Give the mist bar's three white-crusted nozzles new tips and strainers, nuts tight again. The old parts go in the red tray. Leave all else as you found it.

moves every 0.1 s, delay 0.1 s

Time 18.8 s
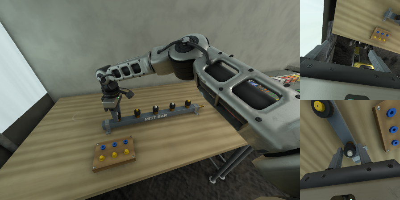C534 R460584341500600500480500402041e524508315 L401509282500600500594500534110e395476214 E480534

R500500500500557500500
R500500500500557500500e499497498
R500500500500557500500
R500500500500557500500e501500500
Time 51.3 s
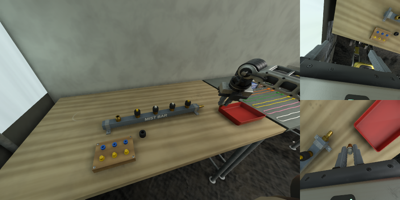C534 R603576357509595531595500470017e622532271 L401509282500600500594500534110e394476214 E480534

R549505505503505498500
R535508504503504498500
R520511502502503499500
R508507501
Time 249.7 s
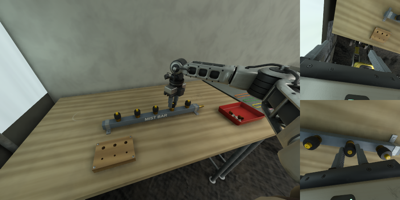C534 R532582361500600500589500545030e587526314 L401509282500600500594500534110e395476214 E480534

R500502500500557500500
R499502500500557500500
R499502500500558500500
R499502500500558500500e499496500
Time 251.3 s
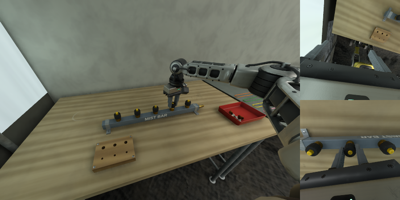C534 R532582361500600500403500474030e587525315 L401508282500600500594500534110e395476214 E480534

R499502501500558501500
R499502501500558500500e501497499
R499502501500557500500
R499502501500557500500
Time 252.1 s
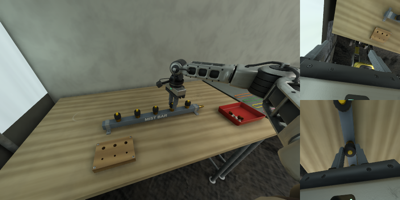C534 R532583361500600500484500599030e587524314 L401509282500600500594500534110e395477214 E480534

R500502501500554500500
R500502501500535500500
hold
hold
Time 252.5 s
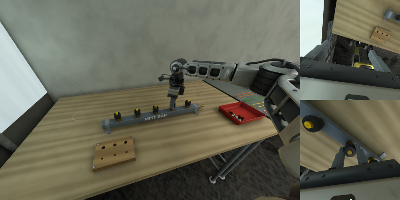C534 R532582362500600500544500590030e586523314 L401508282500600500594500534110e395476214 E480534

hold
R500500500500500500500
hold
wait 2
R500501501500498500510
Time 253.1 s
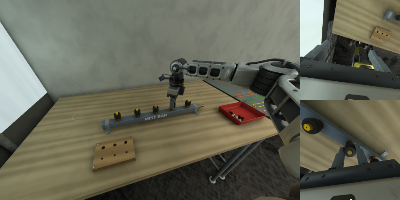C534 R532582361500600500545500589030e587523314 L401508282500600500594500534110e395476214 E480534

R500501500500493500500
R500501500500476500500
R500500500500457500500
R500500500500447500500
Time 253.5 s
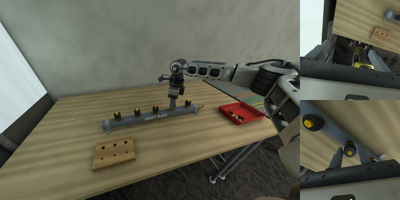C534 R532582361500600500522500598040e587523314 L401508282500600500594500534110e395476214 E480534

R499500500500444500500
R500500500500443500500
R500500500501443500500e500498500
R500500500501443500500
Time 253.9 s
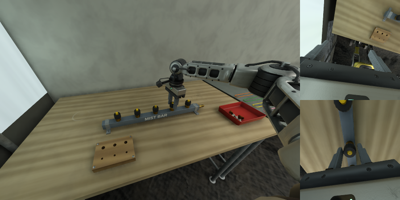C534 R532582361500600500444500583040e587524314 L401508282500600500594500534110e395476214 E480534

R500500500500442500500
R500500500500442500500
R500500500500443500500
R500500500500443500500
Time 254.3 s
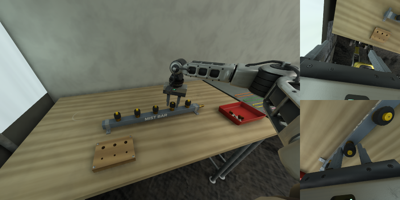C534 R532582361500600500401500514040e587524314 L401508282500600500594500534110e395476214 E480534

R500500500500443500500
R500500500500442500500e500500500
R500500500500442500500
R500500500500443500500
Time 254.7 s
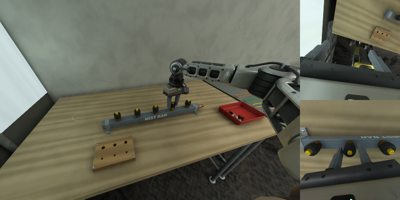C534 R532582361500600500424500435040e587525314 L401508282500600500594500534110e395476214 E480534

R500501500500443500500
R500500500500443500500e501498499
R500500500500443500500
R500500500500442500500
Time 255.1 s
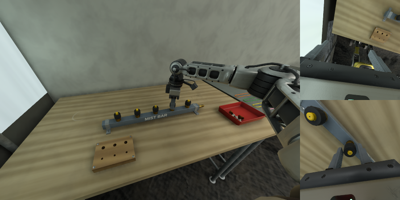C534 R532582361500600500496500400040e587525314 L401508282500600500594500534110e395476214 E480534

R500500500500442500500
R500500500500443500500
R500500500500443500500
R500500500500443500500
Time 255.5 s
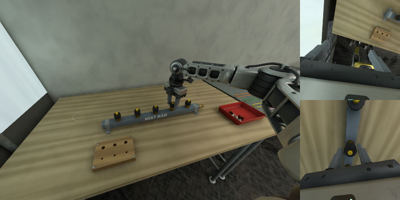C534 R532582361500600500572500430040e587526314 L401508282500600500594500534110e395476214 E480534

R500500501500443500500e501498499
R500500500500442500500
R500500500500442500500
R500500500500443500500
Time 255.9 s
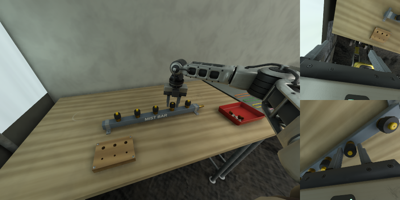C534 R532583361500600500600500507040e587526314 L401509282500600500594500534110e395476214 E480534

R500500500500447500500
R500500500500466500500
R500500500500490500481
R500500500500521500500
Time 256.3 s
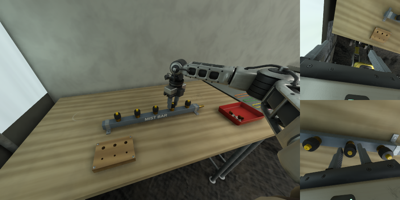C534 R532583362500600500578500563039e587527314 L401509282500600500594500534110e395476214 E480534

R500500500500544500500e501496499
R500500500500555500500
R500500500500557500500
R500500500500558500500
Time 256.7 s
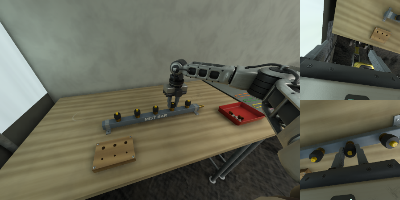C534 R532583362500600500600500506030e587526314 L401509282500600500594500534110e395476214 E480534

R499500500500558500500
R499500500500558500500
R499500500500557500500e498497501
R499500500500557500500
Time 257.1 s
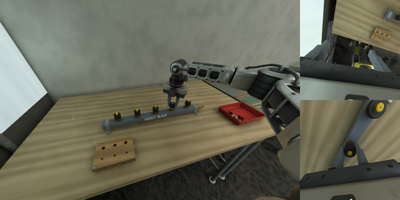C534 R532583362500600500571500429030e587526314 L401509282500600500594500534110e395476214 E480534

R499500500500557500500
R499500500500558500500
R498500500500558500500
R498500500500557500500e498497501
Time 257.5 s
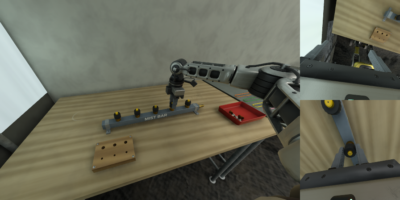C534 R532582361500600500495500400030e587525314 L401508282500600500594500534110e395476214 E480534

R498500501500557500500
R498500501500557501500
R499500501500558501500
R499500501500558501500
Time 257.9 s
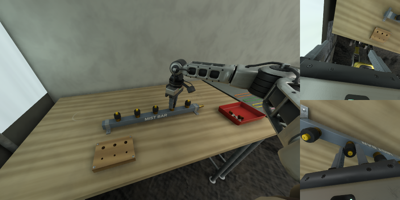C534 R532583361500600500423500437030e587525314 L401508282500600500594500534110e395476214 E480534

R499500501500558501500e500498500
R499500501500557500500
R499500502500557500500
R499500502500558501500
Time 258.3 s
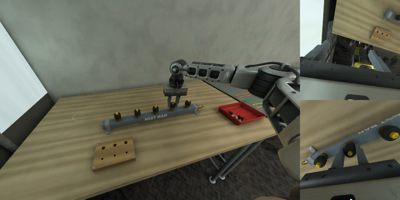C534 R532583361501600500401501515030e587525315 L401509282500600500594500534110e395476214 E480534

R499500502500558501500
R500500501500558500500e499495500
R500500501501557500500
R500500501501557500500
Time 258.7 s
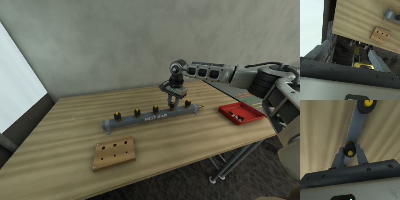C534 R532583361500600500445500584030e587523314 L401508282500600500594500534110e395476214 E480534

R500500501500558500500
R500500501500558500500
R500500501500554500500
R500500501500534500500
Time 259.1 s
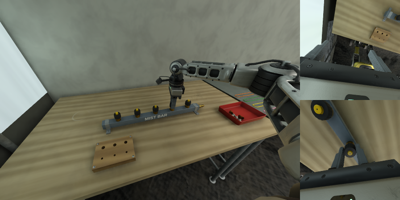C534 R532583361500600500525500597030e586524314 L401508282500600500594500534110e395476214 E480534

R500500500500513500500
hold
hold
R500500500500498500510
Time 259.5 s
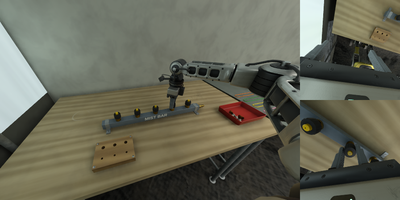C534 R532583361500600500545500590030e587524314 L401508282500600500594500534110e395476214 E480534

R500500500500493500500
R500500500500476500500
R500501500500458500500
R500501500500447500500e501498499
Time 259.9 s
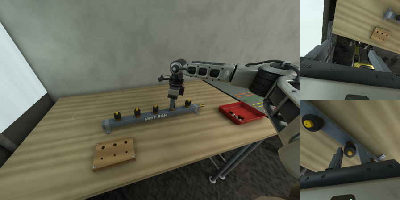C534 R532582361500600500522500598040e586524314 L401508282500600500594500534110e395476214 E480534

R500500500501444500500
R500499500501443500500
R500500500500443500500
R500501500500442500500
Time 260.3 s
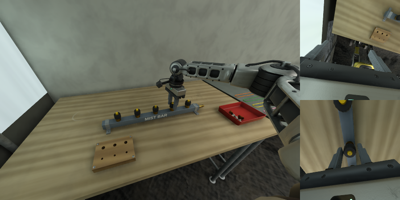C534 R532583361500600500444500583040e587524314 L401508282500600500594500534110e395476214 E480534

R500500500500442500500
R500500500500443500500
R500500500500443500500e498498501
R500500500500442500500
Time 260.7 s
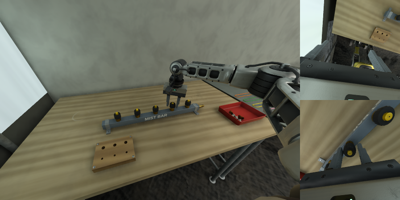C534 R532583361500600500401500514040e587525314 L401508282500600500594500534110e395476214 E480534

R500499500501442500500
R500500500500443500500
R500501500500443500500
R500500501500443500500
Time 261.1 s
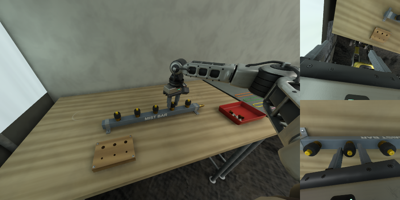C534 R532582361500600500423500436040e587525314 L401508282500600500594500534110e395476214 E480534

R501500500500443500500e500497500
R500500500500443500500
R499500500500442500500
R500500500500442500500
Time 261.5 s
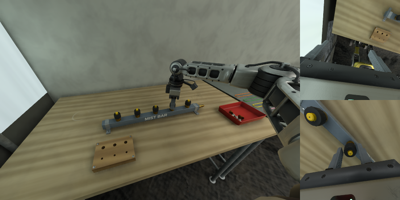C534 R532583362500600500496500400040e586525315 L401508282500600500594500534110e395476214 E480534

R500500500500443500500
R500500500500443500500
R500500500500443500500
R500500500500442500500
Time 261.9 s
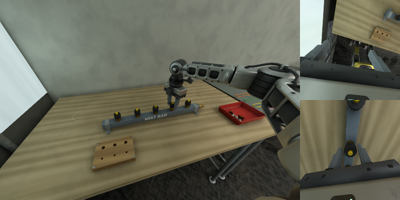C534 R532583362500600500572500430040e587526314 L401508282500600500594500534110e395476214 E480534

R500500500500442500500e501498499
R500500500500443500500
R500500500500443500500
R500500500500443500500
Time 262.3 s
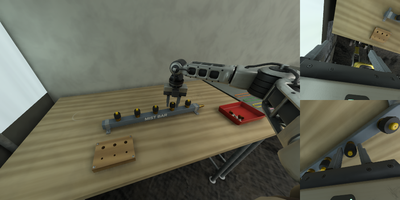C534 R532583362500600500600500507040e587526314 L401508282500600500594500534110e395476214 E480534

R500500500500446500500
R500500500500466500500
R500500500500491500480
R500500500500521500500
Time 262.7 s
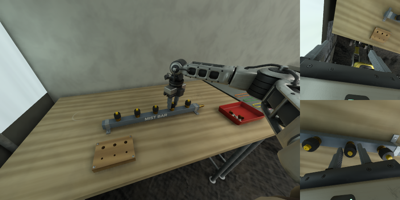C534 R532583361500600500578500563040e587527314 L401508282500600500594500534110e395476214 E480534

R500500500500544500500e501496499
R500500500500555500500
R500500499500557500500
R500500499500558500500
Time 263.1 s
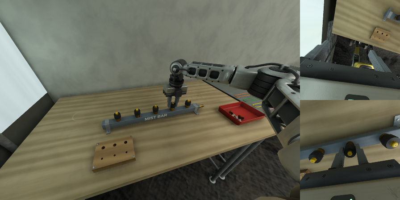C534 R532583362500600500600500505031e587526314 L401508282500600500594500534110e395476214 E480534

R499500499500558500500
R499500499500557500500
R499500500500557500500e498497501
R499500500500557500500
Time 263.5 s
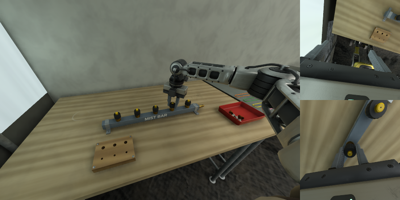C534 R532583362500600500571500429031e587526314 L401508282500600500594500534110e395476214 E480534

R498500500500558500500
R498500500500558500500
R498500500500557500500
R498500500500557501500
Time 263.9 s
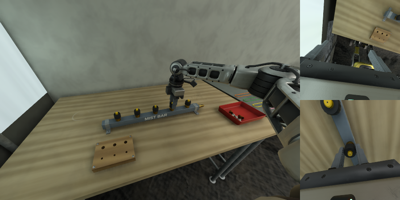C534 R532583361500600500495500400031e587525314 L401508282500600500594500534110e395476214 E480534

R498500501500557501500e500498500
R498500501500557500500
R498500501500558501500
R498500501500558501500
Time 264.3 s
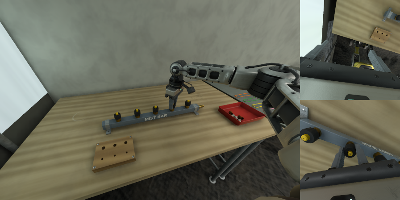C534 R532584361501600500423500437031e587526314 L401509282500600500594500534110e394476214 E480534

R499500502500558500500e499497500
R499500502500557500500
R499500502500557501500
R499500502501558500500
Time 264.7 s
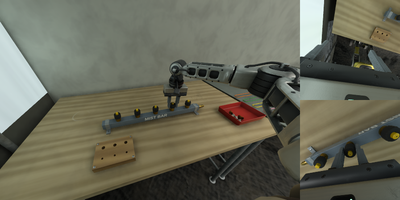C534 R532583361500600500401500515031e587525315 L401508282500600500594500534110e395476214 E480534

R499500502501558500500
R500500502501557500500e501497499
R500500502500557500500
R500500502500558500500
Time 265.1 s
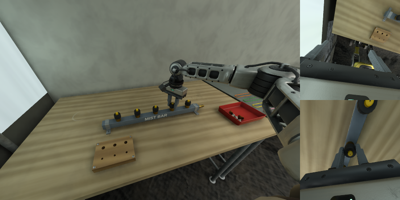C534 R532583361500600500445500583031e586524315 L401509282500600500594500534110e395476214 E480534

R500500501501558500500
R500500501500558500500
R500500501500554500500e499496500
R500500501500534500500
